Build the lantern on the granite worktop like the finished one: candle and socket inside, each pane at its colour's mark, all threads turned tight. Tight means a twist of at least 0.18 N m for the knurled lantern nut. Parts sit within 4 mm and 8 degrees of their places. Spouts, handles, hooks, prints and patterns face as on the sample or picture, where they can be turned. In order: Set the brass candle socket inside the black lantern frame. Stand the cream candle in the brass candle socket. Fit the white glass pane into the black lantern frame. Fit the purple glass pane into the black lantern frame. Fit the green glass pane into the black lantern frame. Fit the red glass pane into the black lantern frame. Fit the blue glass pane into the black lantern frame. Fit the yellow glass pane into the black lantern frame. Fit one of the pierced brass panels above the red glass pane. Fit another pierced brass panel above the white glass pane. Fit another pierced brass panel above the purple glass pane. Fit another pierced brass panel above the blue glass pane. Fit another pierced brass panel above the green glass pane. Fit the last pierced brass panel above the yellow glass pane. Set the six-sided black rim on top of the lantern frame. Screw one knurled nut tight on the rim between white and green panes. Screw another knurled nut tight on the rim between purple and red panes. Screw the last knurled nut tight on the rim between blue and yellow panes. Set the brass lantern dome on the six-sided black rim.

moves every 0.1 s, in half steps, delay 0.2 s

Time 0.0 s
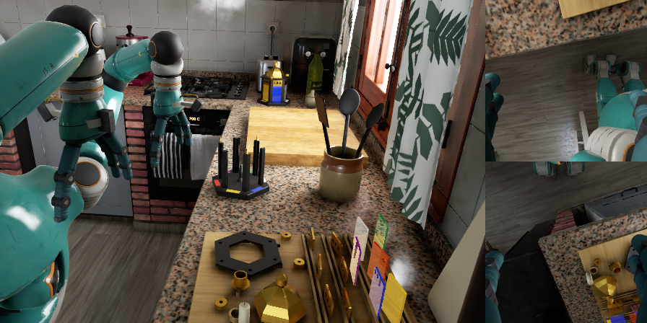C524 R444575390500600501532499595126t500425646i512574647m488574647e425545322 L460591469499600500467500406126t500575645i512426647m488426647e413559520

hold
R498494500e510504503 L500494500e511504507
R498480500500500498500e525508508 L498480500500500498500e528506517
R498464502e529500511 L498466500e536498521
R496452502500500498500e522488516 L498452502e540486518
R496446502e512478517 L496446502500500500500e539480512
R496452500e501468512 L496452500500500498500e529476511
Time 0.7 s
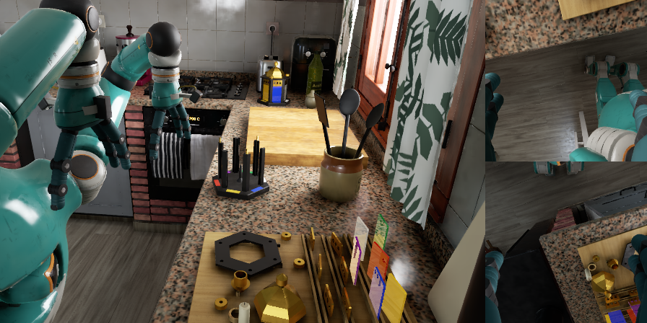C524 R444569390501600501532499595126t500425646i512574647m488574647e429545324 L460585469501600500467500406126t500575645i512426647m488426647e418559523

R498458500e490460505 L498458500e525474510
R498458500498500498500e484456504 L500458500e525472508
R500458500e482456504 L500458500e517466504
R500462500500500500500e482460504 L500462500e498456504
R504470498e484468502 L502468500e474440500
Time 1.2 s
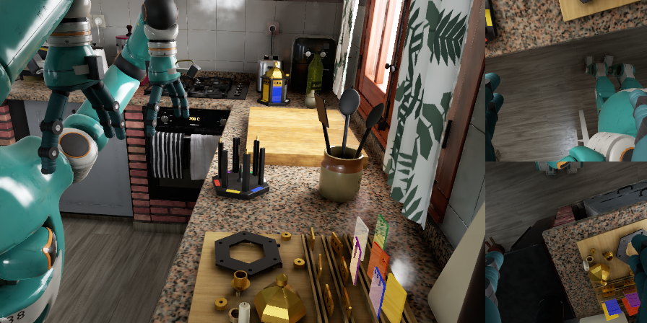C524 R443556390503600500532499595126t500425646i512574647m488574647e428536326 L459571470502600500467500406126t500575645i512426647m488426647e426552526

R508482497502500504500e482474498 L506480497500500502500e460430498
R510498497 L508496495500500504500
R508506497500500502500 L508506497
hold
hold
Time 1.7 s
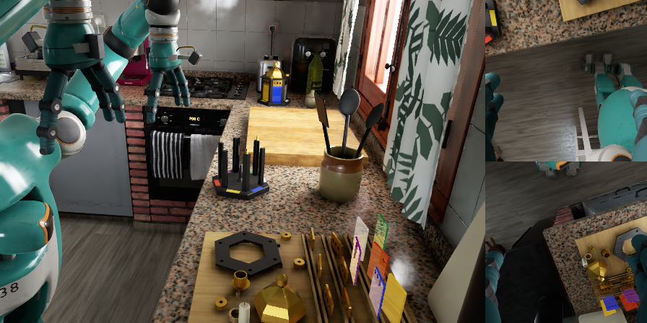C524 R444551390501600501533499595126t500425646i512574647m488574647e423527327 L460566469499600500467500406126t500575645i512426647m488426647e420537525

hold
L496496500500500500500
B500502501
B501505503
B502508506
